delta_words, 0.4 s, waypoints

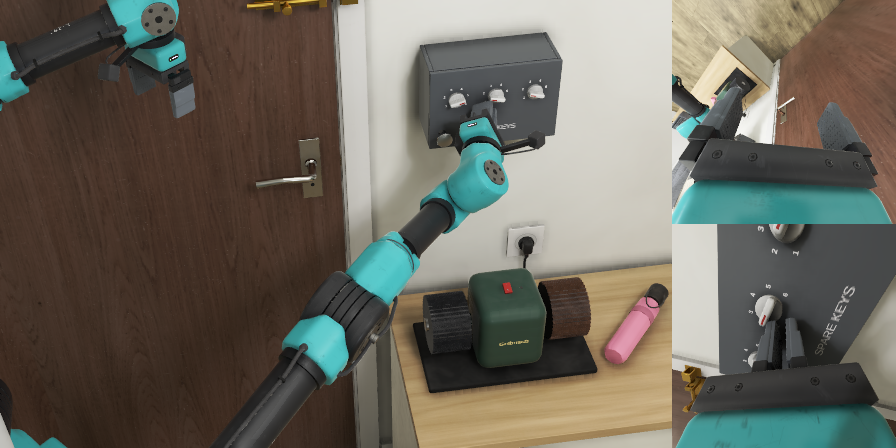R 229 1046 1579, 16 -14 98, 41 91 6, 9. L -320 848 1368, 0 100 0, -71 0 71, 94. Camera 2232, -3 64 77, 100 5 0

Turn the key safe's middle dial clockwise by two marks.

R up 4 open 1
